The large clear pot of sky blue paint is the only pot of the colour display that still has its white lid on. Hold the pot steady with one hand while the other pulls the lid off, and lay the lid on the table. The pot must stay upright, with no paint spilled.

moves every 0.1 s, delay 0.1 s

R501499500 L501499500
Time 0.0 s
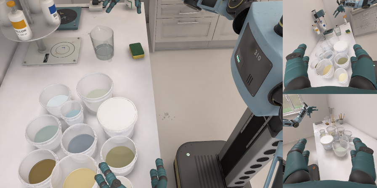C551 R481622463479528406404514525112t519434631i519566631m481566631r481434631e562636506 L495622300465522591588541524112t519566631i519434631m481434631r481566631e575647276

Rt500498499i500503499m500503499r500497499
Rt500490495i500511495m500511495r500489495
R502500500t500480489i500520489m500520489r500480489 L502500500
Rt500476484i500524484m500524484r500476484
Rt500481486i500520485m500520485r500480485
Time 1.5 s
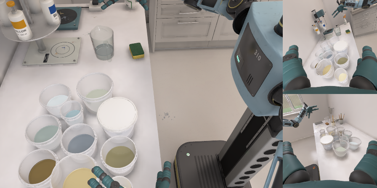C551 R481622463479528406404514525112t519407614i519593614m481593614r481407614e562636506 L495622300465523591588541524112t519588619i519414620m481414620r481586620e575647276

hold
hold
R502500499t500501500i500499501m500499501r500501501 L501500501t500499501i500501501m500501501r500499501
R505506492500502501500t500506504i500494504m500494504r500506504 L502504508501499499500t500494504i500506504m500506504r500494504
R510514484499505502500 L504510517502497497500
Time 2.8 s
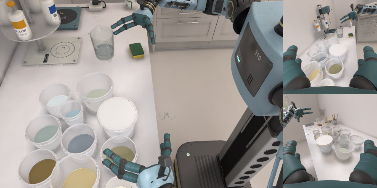C551 R491642440458523412411508545112t519415620i519586619m481586619r481414619e587647508 L497637323455519587588524540112t519585619i519417620m481417620r481583620e589663284

R522545452497513505500 L505532549508491491500
R521546453498513506500 L504532549507491491500
R519547453498513505500 L502532548507491491500
R518548453498513505500e513525479 L501532547507491491500
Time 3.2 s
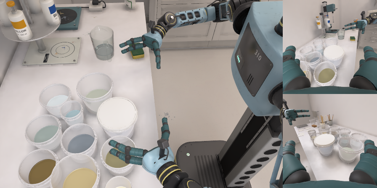C551 R498657425444518419418504558112t519413618i519587619m481587619r481413619e596653505 L498647338448516584585512551112t519585619i519414619m481414619r481586619e597670291

R516549453498513505500e520541460 L498529542506493493500
R513550453498513505500e527551442 L497526536504495495500
R507552454498511505500e522547439 L496521528
R503552457499509504500e510536447 L495516520
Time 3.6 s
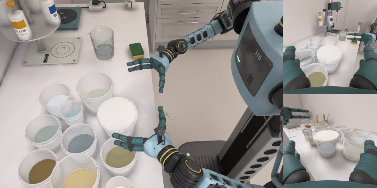C551 R502673411431513429428501569112t519413618i519587619m481587619r481413619e602664495 L497657352442515580581501559112t519585619i519414619m481414619r481586619e601674298

R498547465 L496510512
R495538475
R496525486
R498513494
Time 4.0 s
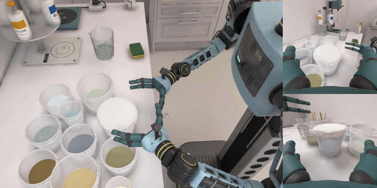C551 R502688399425509434434500575112t519413618i519587619m481587619r481413619e603673482 L495661357441515580581500559112t519585619i519414619m481414619r481586619e600676301

hold
hold
R501500500500500500500
hold
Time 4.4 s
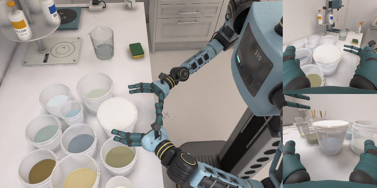C551 R501691398425509434434500575112t519413618i519587619m481587619r481413619e601674481 L495661358442516580581500559112t519585619i519414619m481414619r481586619e600676301

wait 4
R502499500 L502499500
hold
hold
R501499500
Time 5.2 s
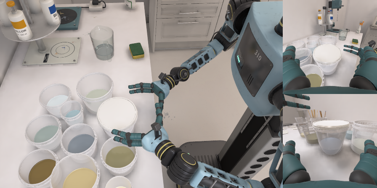C551 R501691398425509434434500575112t519413618i519587619m481587619r481413619e601674481 L496661358442516580581500559112t519585619i519414619m481414619r481586619e600676301

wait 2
R491503493499500501500 L497503504
R480507485 L493508508501500501500
R471509479498500502500 L487514513
R468510476498500502500 L482519517502500502500
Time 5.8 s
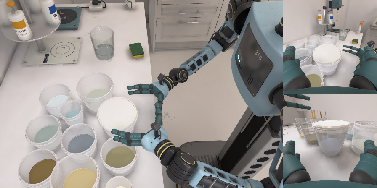C551 R499692396425508434434500575112t519413618i519587619m481587619r481413619e598675480 L495662359442515580581500559112t519585619i519414619m481414619r481586619e599676302

R468509475498500503500 L479523520502500502500
R468507475498500503500 L479524521503500502500
R469506475498500502500 L482521518
R469504475498500502500 L486516515502500501500
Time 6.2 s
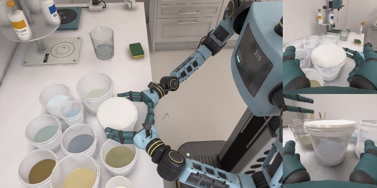C551 R488695388425504434434500575112t519413618i519587619m481587619r481413619e585677475 L488669364442512580581500559112t519585619i519414619m481414619r481586619e595678307

R474503477 L492510509
R479501482499500502500
R488500489
L501500501
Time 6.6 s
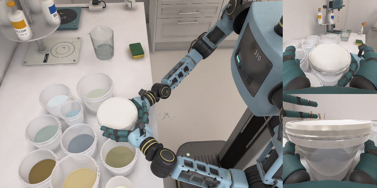C551 R479696380425501434434500575112t519413618i519587619m481587619r481413619e573676469 L484673368442510581581500559112t519585619i519414619m481414619r481586619e592679311

R499499498
hold
hold
hold
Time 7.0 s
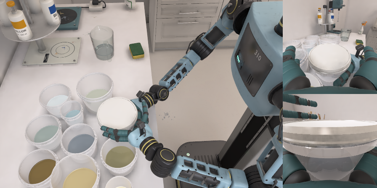C551 R477696379425501434434500575112t519413618i519587619m481587619r481413619e571676468 L484673368442510581581500559112t519585619i519414619m481414619r481586619e592679311

R501499502t500512508i500489507m500489507r500511507 L496504505500500501500t500506496i500495497m500495497r500505497
R501498503 L492508511501499501500
Ri500490506m500490506r500510506 L487511516502499502500
Rt500494495i500506495m500492504r500508504 L486511518i500499499m500499499
Ri500506495m500485506r500515506 L487508516502500501500
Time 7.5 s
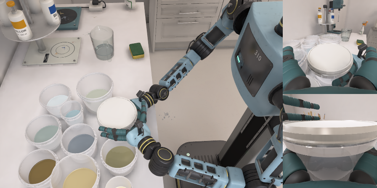C551 R477696379425501434434500575112t519421624i519580623m481578625r481422625e571676468 L482675371441509580581500559112t519590616i519409616m481409616r481591616e590679314

L490506513
Rt500506503i500490505m500488505r500513505 L494503508
Rt500525511i500461514m500458508r500543508
R501501500t500543513i500434511m500428499r500572500
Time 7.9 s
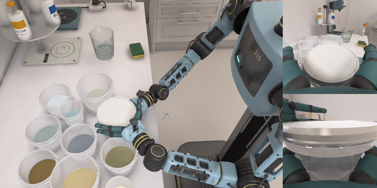C551 R477696380425501434434500575112t519417620i519583620m481572627r481427626e571676468 L478678375441507581581499559112t519590616i519410616m481410616r481591616e586680318

R501504500t500546509i500428502m500420492r500581493
R501506500t500543507m500421490r500580491
R501508501i500431499m500422489
R500508501m500422489r500577490
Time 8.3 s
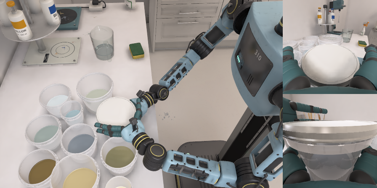C551 R477696380425500434434500575112t519430626i519571627m481567629r481433629e571675468 L478678376441507581581500559112t519590616i519410616m481410616r481591616e586680318

Rm500421489
R501508501t500541505i500431498m500423490
hold
hold
